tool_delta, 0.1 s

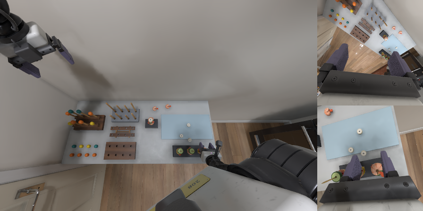R 284 740 22, 4 74 67, 100 0 -5, 47. L -333 288 251, 0 100 0, 86 0 50, 94. Base. Head -30 69. Camera 925, 0 93 36, 100 0 0

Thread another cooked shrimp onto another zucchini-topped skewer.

R527471531491500510500 L500500500 B500500500
